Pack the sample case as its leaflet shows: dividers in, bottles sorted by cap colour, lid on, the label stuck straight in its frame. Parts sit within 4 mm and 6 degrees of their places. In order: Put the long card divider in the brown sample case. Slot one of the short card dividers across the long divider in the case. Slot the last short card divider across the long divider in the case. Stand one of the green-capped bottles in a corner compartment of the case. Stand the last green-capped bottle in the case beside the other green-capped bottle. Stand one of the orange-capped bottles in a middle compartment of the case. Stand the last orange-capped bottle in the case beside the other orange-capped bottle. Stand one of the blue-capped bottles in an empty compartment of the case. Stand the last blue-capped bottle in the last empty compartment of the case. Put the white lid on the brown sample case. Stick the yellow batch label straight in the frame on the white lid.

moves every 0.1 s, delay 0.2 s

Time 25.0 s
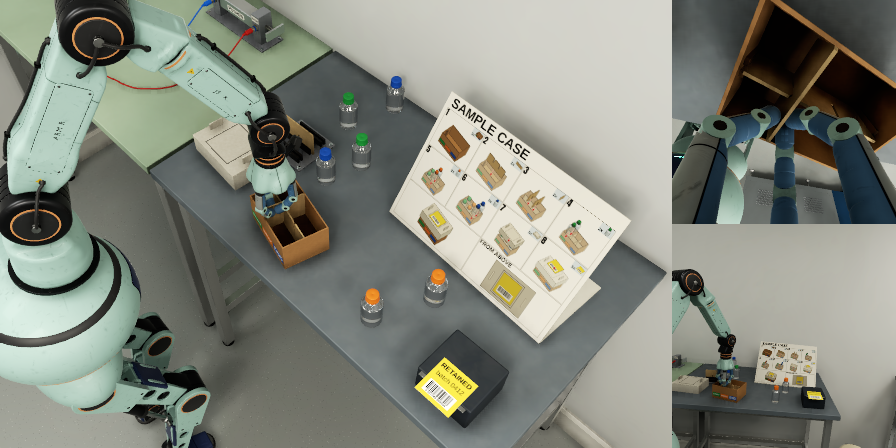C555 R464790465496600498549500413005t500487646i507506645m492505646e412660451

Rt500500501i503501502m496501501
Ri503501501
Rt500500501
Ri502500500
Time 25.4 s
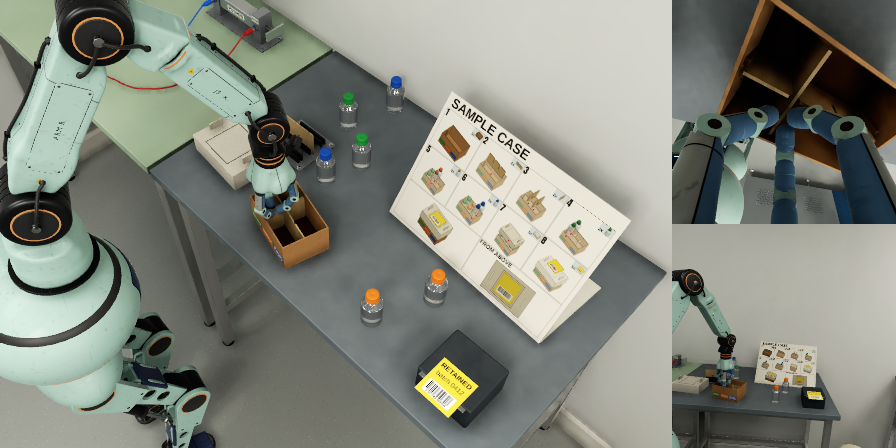C555 R464790465496600498549500413010t500486646i510507646m489507646e412660451

hold
R500499500
R500496500
R500491500
R500485502500499500500
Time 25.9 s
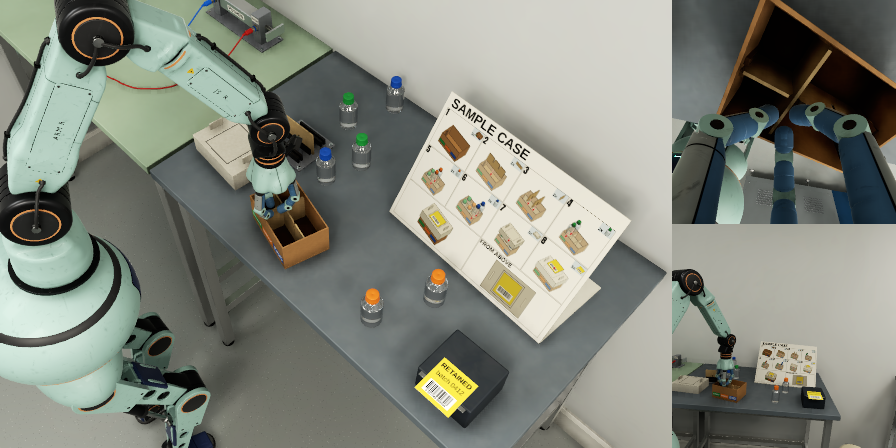C555 R464789466496600498549500413012t500486647i512507646m488507646e412660451

R501482504500497500500
R502484508500493500500
R503487511500489500500t500498500i502501501m498501501
R504492516500485500500
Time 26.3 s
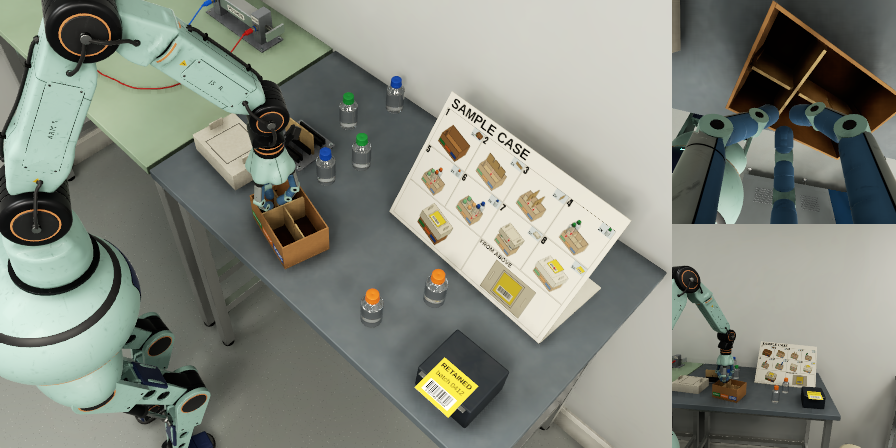C555 R465783467496600498552500415012t500486647i512507646m488507646e409658450

R505497519500483500500m498501500
R506500520501482500500
R506501521501481500500
R505501520501481500500
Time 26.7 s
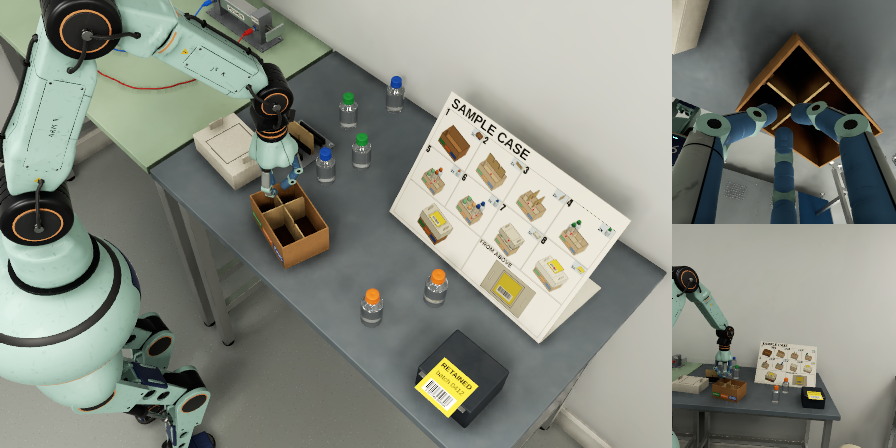C555 R466780474497600497571500429016t500484647i514508647m486508647e408658452

R505501521501481500500
R506501520501482500500
R505502520500482500500
R505501520500481499500
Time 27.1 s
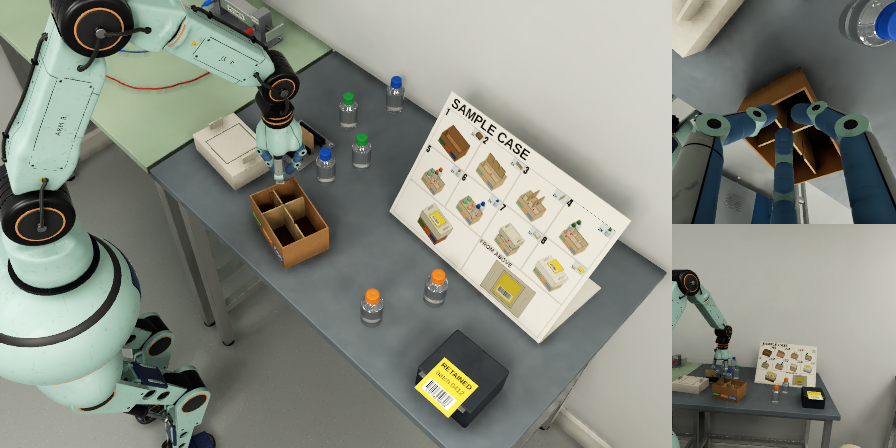C555 R469780483497600498588501452016t500484647i514508647m486508646e410660456

R506501521501481499500
R506501520501482500500
R505501521501481500500
R505501520501481500500
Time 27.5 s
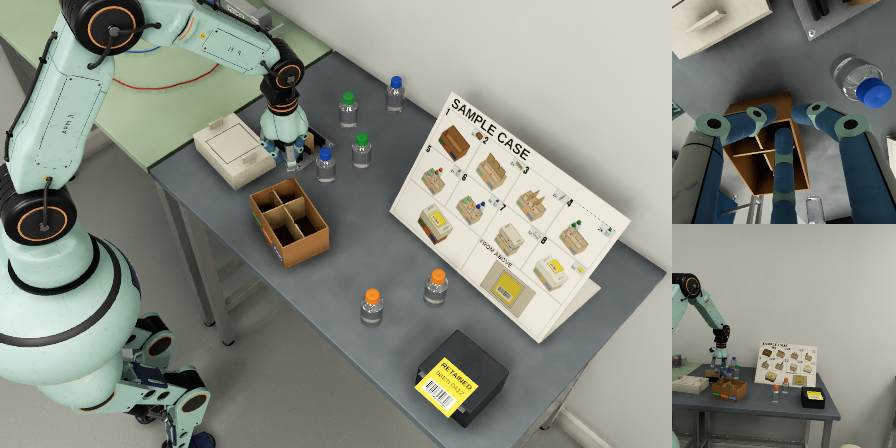C555 R471781492498600497598501479016t500484647i514508647m486508646e413663460

R506501520501482499500
R506501520501482499500
R505501521501481500500
R505501521501481500500
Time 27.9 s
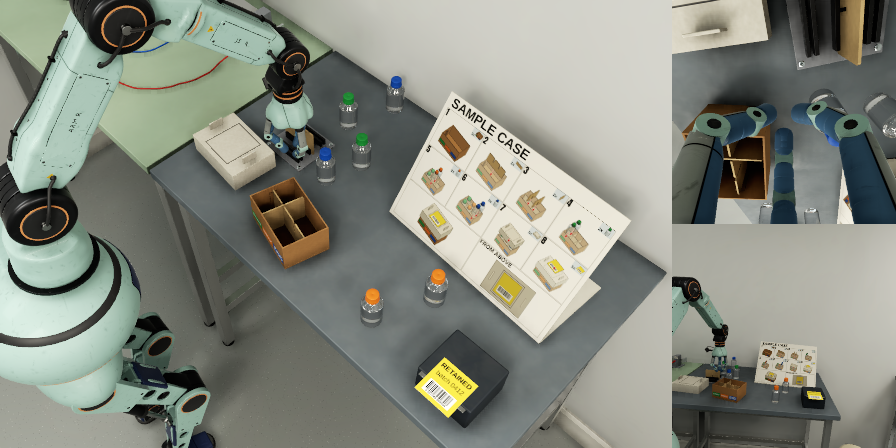C555 R474781501499600498600501507016t500484647i514508647m486508646e415666464

R506501520500482500500
R506501520500482500500
R505501520501481500500
R506501521501481499500
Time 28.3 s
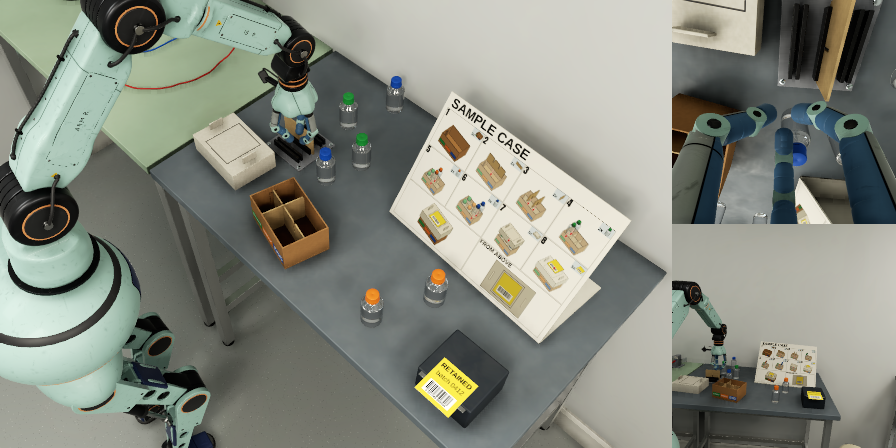C555 R476782510499600498594501535016t500484647i514508647m486508646e417669469

R505501520501482499500
R505501518501484500500
R504501515501486500500
R503500511500490500500
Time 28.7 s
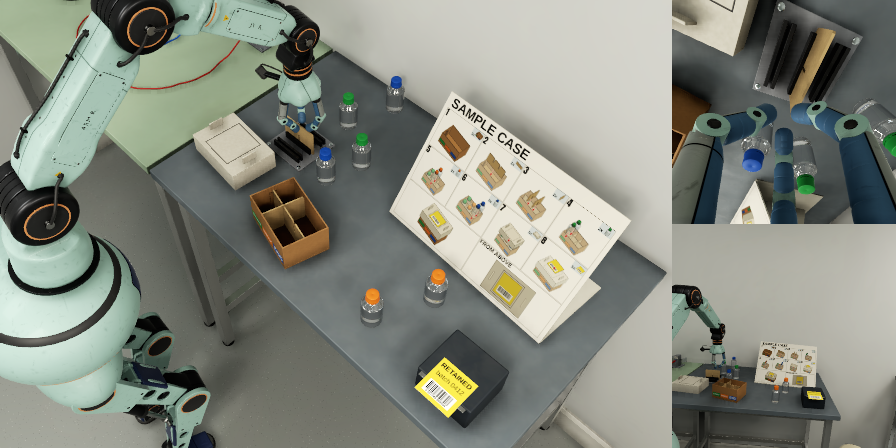C555 R478782519500600499580500560016t500484647i514508647m486508646e419673473

R502500507500494500500
hold
R500500501501499500500
R500500500
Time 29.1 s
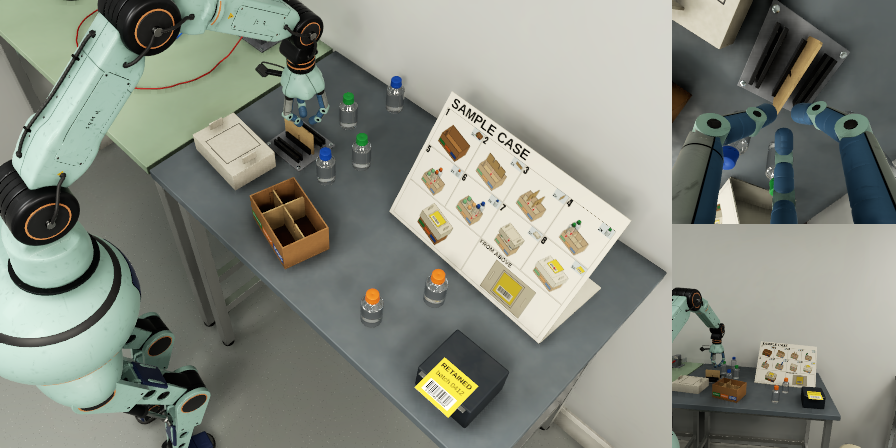C555 R479783523500600500571500570016t500484647i514508647m486508646e420676476

hold
hold
R500503500
R500507500
R501512499
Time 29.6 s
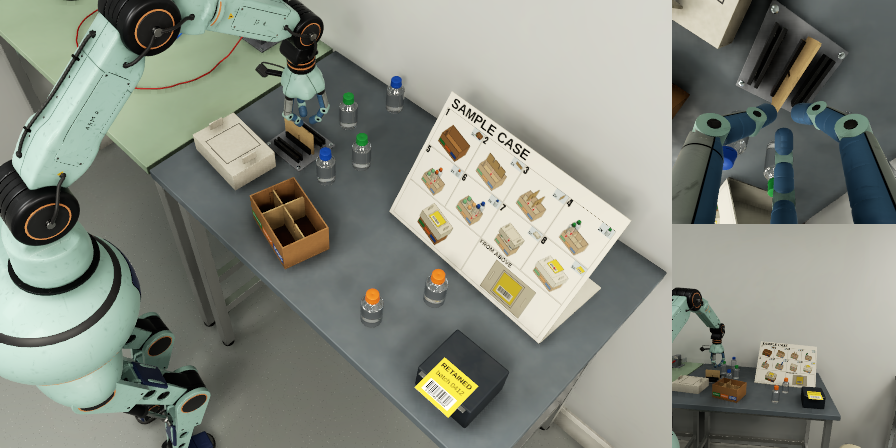C555 R479783523500600500571500571016t500484647i514508647m486508646e421676476

R501516499499500499500
R501517500
R500514500
R500511500
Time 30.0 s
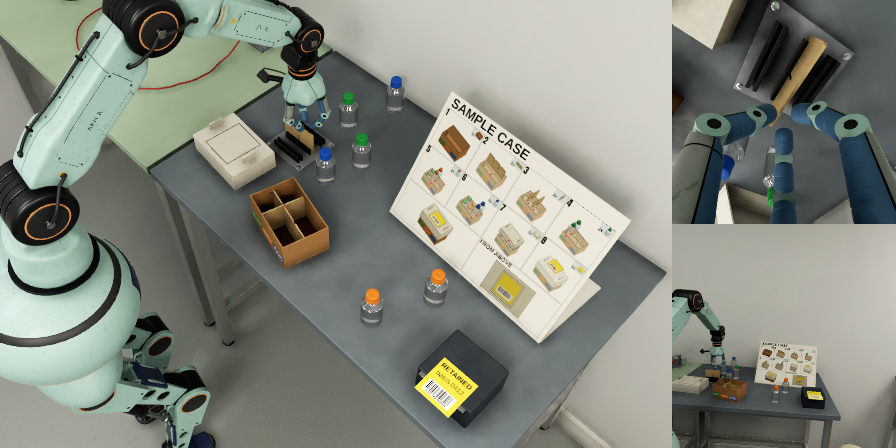C555 R480787523500600500571500570016t500484647i514508647m486508646e422678477

R500507500
R500503500
hold
Rt500506500i495497500m504498500
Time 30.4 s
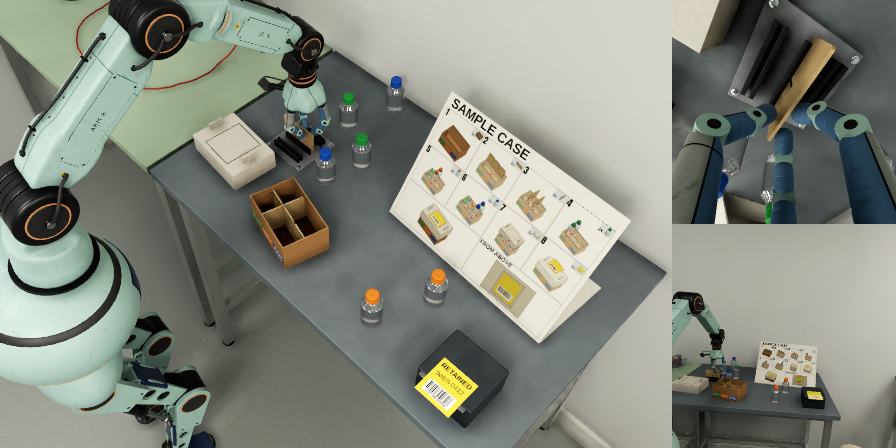C555 R480792523500600499571500570016t500484647i514508647m486508646e423680478

hold
Rt500506500i495497500m504498500
Rt500506500i494497499m504497500
Rt500501499i499499499m504497500
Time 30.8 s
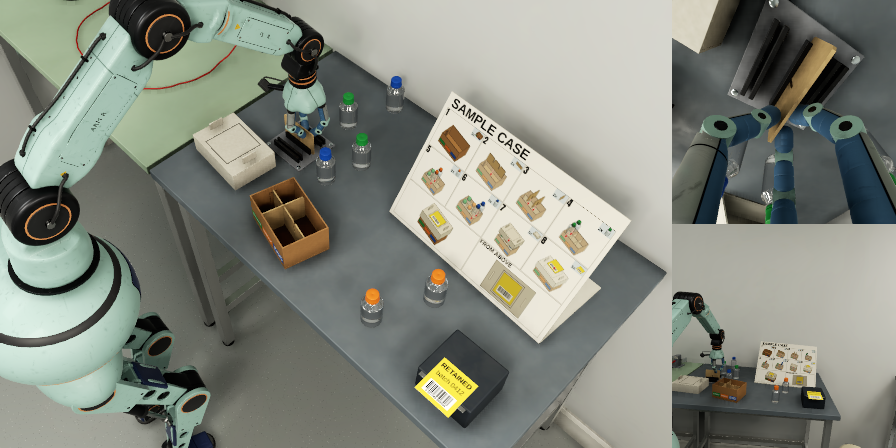C555 R480792523501600500571500570008t500489647i510506647m489507647e423680478

Rt500500499m505497500
Rm506496499
Rt500509496i491494495m507495495
Rt500521489i477487484m520488484
